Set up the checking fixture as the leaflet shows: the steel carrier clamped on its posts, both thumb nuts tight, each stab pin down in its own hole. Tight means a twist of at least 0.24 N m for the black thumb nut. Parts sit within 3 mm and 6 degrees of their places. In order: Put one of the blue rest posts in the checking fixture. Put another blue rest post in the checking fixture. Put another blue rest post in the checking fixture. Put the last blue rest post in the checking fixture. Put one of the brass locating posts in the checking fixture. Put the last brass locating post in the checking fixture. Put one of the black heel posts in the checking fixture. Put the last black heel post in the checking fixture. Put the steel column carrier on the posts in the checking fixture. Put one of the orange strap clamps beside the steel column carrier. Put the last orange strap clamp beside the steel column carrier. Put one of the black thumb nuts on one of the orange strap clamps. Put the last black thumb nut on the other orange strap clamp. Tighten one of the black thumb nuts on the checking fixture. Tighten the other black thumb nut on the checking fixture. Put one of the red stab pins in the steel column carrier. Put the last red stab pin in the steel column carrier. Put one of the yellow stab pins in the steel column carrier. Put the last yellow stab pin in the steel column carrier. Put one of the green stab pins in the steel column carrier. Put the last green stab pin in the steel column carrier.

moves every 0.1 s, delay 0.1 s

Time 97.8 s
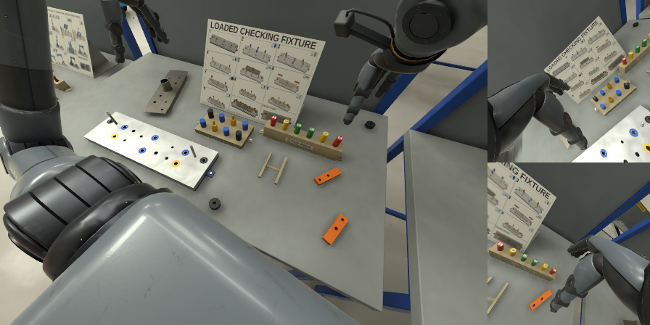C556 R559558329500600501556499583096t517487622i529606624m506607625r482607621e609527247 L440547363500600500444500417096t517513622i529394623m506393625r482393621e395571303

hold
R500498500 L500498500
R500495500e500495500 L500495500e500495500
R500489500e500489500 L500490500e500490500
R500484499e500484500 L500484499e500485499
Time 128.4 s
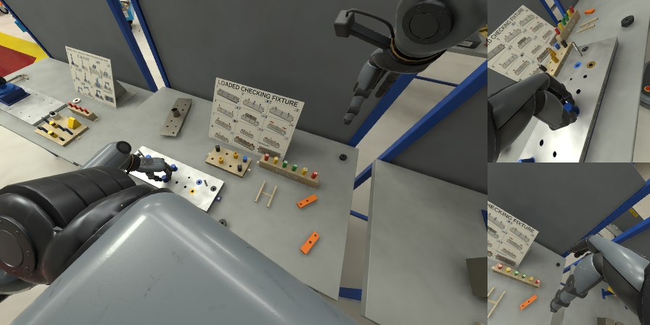C556 R559558329500600501556499583096t517487622i529606623m506607625r482607621e609527247 L411668342500600500409500459014t516468623i525438624m506438624r486457557e392585255

Lt500501500i500499500m500499500
L500499500
L500498500t500501500i500498500m500498500
L500496500t500501500i500498500m500498500
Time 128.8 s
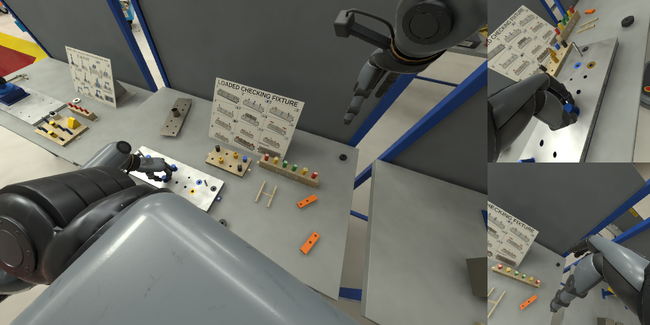C556 R559558329500600501556499583096t517487622i529606624m506607625r482607621e609527247 L411668342500600500409500459017t516470623i525437625m506437624r486457557e392585254

L500490500t500505500i500495500m500495500r500500501
L502484500t500507500i501494500m500494500r500501505
L509479502m500495500r500501505
L517478505t501503500r500501505
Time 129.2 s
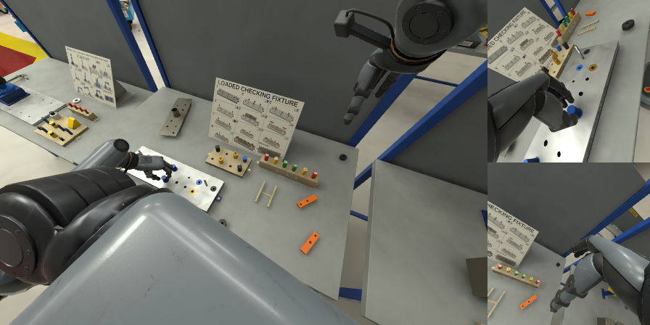C556 R559558329500600501556499583096t517487622i529606624m506607625r482607621e609527247 L412663342500600500409500459029t516476624i526431625m506431624r487458560e391583253

L533482510i500499500r500501505
L548488515r500501504
L557493518r500501503
L559496518
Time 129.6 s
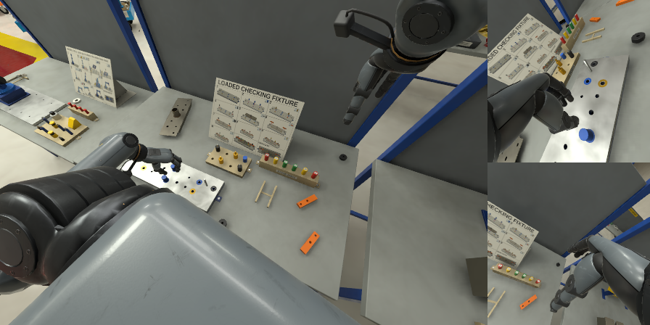C556 R559558329500600501556499583096t517487622i529606623m506607625r482607621e609527247 L425656346500600500409500459032t517477623i526429625m506429624r487459565e390583256

L559497518
L559498518
L559497518
L559497518500499500500
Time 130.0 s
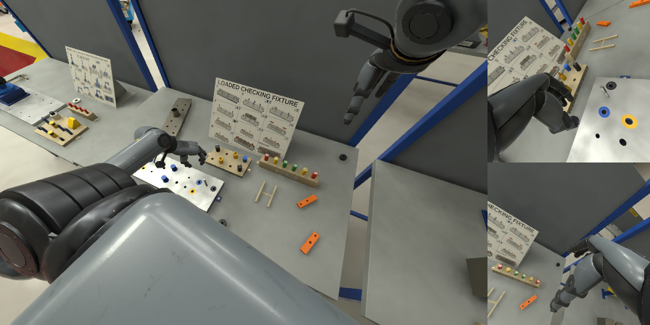C556 R559558329500600501556499583096t517487622i529606623m506607625r482607621e609527247 L450655354500600500409500459032t517478624i526429625m506429624r487460566e393589267

L559498518
L559498518
L558498518
L556500517e534521530
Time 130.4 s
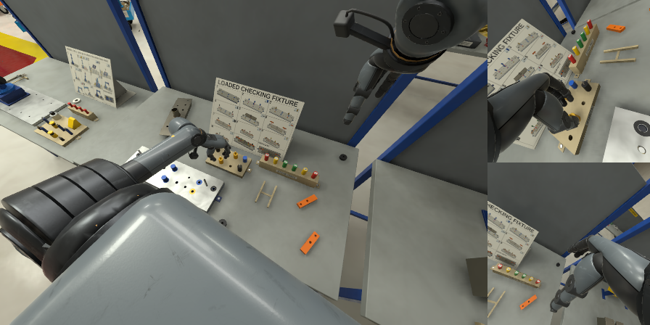C556 R559558329500600501556499583096t517487622i529606624m506607625r482607621e609527247 L476655361500600499409499458032t517478624i526429625m506429624r487460566e402597282

L549505515
L540509512
L525511507
L511512503
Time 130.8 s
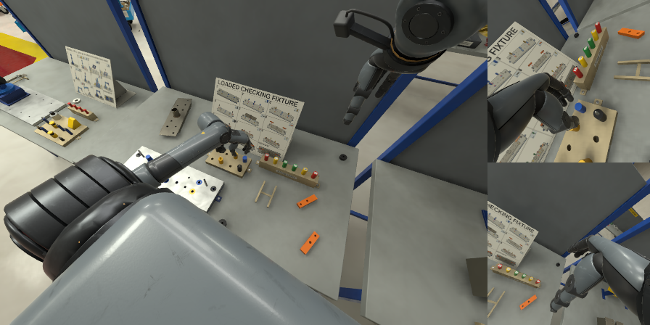C556 R559558329500600501556499583096t517487622i529606623m506607625r482607621e609527247 L497657368500600499409499458032t517478624i526429625m506429624r487460566e416605294

L503508500
hold
hold
hold
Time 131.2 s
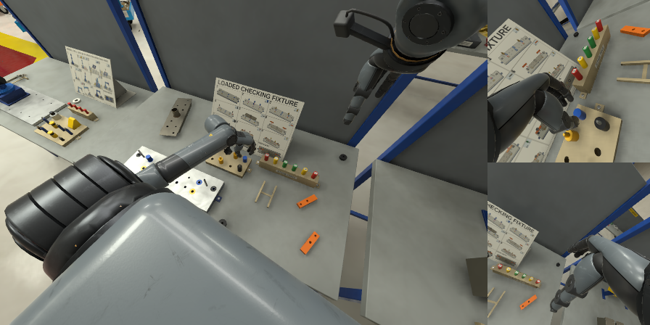C556 R559558329500600501556499583096t517487622i529606623m506607625r482607621e609527247 L500660369500600499409500458032t517478624i526429625m506429624r487460566e419606295

L500506500
L499513500t500495500i500502500m500502500
L499518499t500498500m500501500
L500519499501500500500t500496499i500503499m500502499
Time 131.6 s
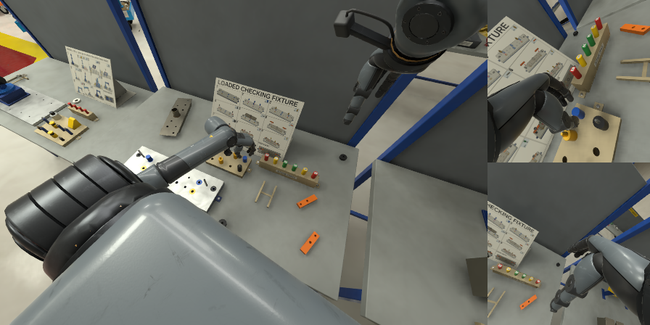C556 R559558329500600501556499583096t517487622i529606623m506607625r482607621e609527247 L500662369500600499409500458031t517477624i526430625m506430624r487460566e419607294

L500516499t500501500i500501500m500500501
L500511500i500499500m500500501
L500506500
L500502500
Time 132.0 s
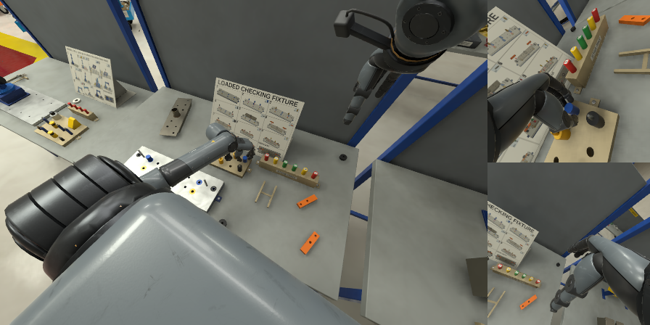C556 R559558329500600501556499583096t517487622i529606623m506607625r482607621e609527247 L500669368500600500409500458027t517475623i525431624m506431625r487460566e421608294

hold
hold
Lt500495500i500505500m500506499
Lt500490500i499510500
Lt500496500i499507500m500506500
